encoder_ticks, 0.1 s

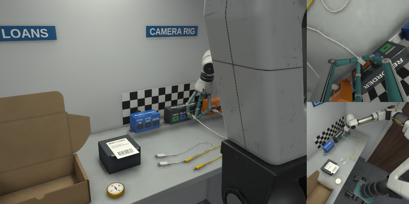R joints 76 55 -102 95 68 -57 28, 642 -346 56, 25 2 -97, 91 35 24, 12, tips 0 -7 199, 18 11 200, -7 5 200. Torso joints 467. Base. Camera -178 280 481, 85 -41 -33, -43 -90 1
2915,2672,886,3124,2824,1403,2362,12,0,-7,199,18,11,200,-7,5,200,467,0,0,2048

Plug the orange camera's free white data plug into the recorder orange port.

2912,2677,885,3134,2809,1406,2374,0,0,3,195,7,4,196,2,12,198,467,0,0,2048
